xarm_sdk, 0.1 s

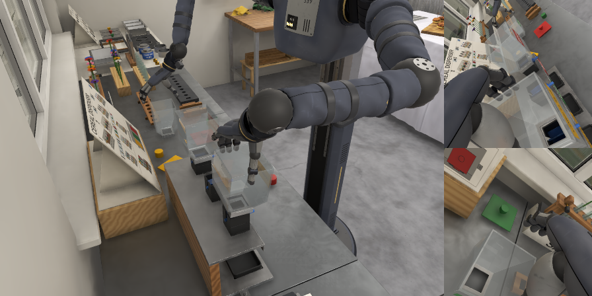R 402 -507 179, 0 0 -100, 95 -30 0, 96, tips 15 -25 115, 21 119 116, 4 120 117, -12 120 113, -28 117 92. L 561 269 369, 3 -12 -99, 24 97 -11, 96, tips 6 17 120, 21 -96 124, 4 -97 125, -13 -96 121, -28 -114 95. Base. Camera 938 757 819, -46 -69 -56, -81 58 -5
right.set_servo_cartesian([401.7, -506.5, 179.1, -180.0, -0.2, 72.4])
right.set_gripper_position(850)
right.move_thumb(14.8, -25.5, 115.4)
right.move_index(20.8, 119.3, 115.8)
right.move_middle(4.1, 119.9, 116.8)
right.move_ring(-12.3, 120.3, 113.1)
right.move_little(-28.5, 117.0, 92.2)
left.set_servo_cartesian([561.1, 268.8, 368.8, -173.8, 3.2, 166.5])
left.set_gripper_position(850)
left.move_thumb(5.6, 17.3, 119.7)
left.move_index(21.4, -96.4, 123.7)
left.move_middle(3.9, -96.6, 124.5)
left.move_ring(-13.1, -96.1, 121.3)
left.move_little(-27.9, -114.1, 95.0)
base.move(0.0, 0.0, 0.0)

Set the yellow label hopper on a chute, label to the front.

right.set_servo_cartesian([401.6, -506.9, 179.0, -180.0, -0.3, 72.4])
right.move_thumb(14.8, -25.6, 115.3)
right.move_index(20.8, 118.8, 115.3)
right.move_middle(3.3, 119.8, 116.7)
right.move_ring(-12.3, 120.6, 113.6)
right.move_little(-28.2, 117.4, 91.6)
left.set_servo_cartesian([561.4, 268.8, 363.6, -173.8, 3.2, 166.6])
left.set_gripper_position(744)
left.move_thumb(3.7, 7.5, 122.2)
left.move_index(21.2, -91.4, 124.3)
left.move_middle(4.1, -92.7, 124.4)
left.move_ring(-12.9, -91.0, 121.7)
left.move_little(-27.7, -114.1, 95.1)
